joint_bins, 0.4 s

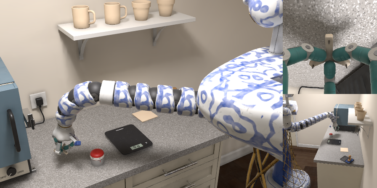R joints -51 32 -3 0 -9 -27 -23, 680 533 71, 27 11 -96, 15 98 15, 11, tips 0 -14 132, 12 6 133, -11 6 133. Torso joints 548. Camera -514 823 933, 77 -45 -45, -51 -86 0

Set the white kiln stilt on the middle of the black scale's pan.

127 127 128 128 128 129 128 0 128 128 128 128 128 128 128 128 128 158
